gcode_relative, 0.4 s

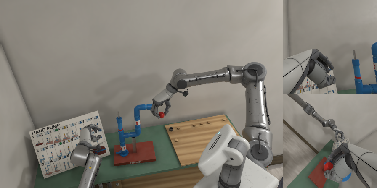R 618 -193 378, 1 -1 -100, 36 93 0, 23, tips 15 31 134, 26 70 135, 7 71 135, -11 46 60. L 795 120 303, 33 -69 -65, -81 15 -57, 22, tips 15 -32 134, 25 -70 136, 6 -69 135, -11 -44 71. Base. Camera -209 504 1300, 67 -46 -58, -60 -80 -6

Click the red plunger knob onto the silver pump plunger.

T1 G91 G1 X52.8 Y70.3 Z40.2 A0.4 B-0.1 C3.7 S7.8
T1 M100 (thumb) 2.0 8.0 -5.0
T1 M100 (index) -1.1 -4.0 -1.1
T1 M100 (middle) -0.4 -4.1 -2.0
T2 G91 G1 X0.0 Y0.3 Z0.0 A0.0 B0.0 C0.0 S21.6
